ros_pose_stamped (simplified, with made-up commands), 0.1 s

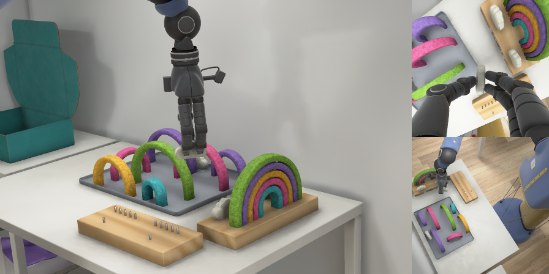R 763 6 963, 1 1 -100, -19 -98 -1, 15, tips 0 -19 176, 15 19 178, -15 19 178. Camera 280 -1357 1389, 34 90 -27, 93 -37 -6
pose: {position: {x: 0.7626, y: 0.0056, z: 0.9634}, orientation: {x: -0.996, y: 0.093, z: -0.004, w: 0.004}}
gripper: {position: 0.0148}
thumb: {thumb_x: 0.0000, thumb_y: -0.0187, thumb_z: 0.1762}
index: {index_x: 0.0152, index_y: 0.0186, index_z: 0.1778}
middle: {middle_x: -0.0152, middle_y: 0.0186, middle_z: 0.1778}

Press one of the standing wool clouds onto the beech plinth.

pose: {position: {x: 0.7373, y: -0.0219, z: 0.9743}, orientation: {x: -0.985, y: 0.174, z: 0.000, w: 0.002}}
gripper: {position: 0.0000}
thumb: {thumb_x: 0.0000, thumb_y: -0.0153, thumb_z: 0.1751}
index: {index_x: 0.0152, index_y: 0.0158, index_z: 0.1768}
middle: {middle_x: -0.0152, middle_y: 0.0158, middle_z: 0.1768}
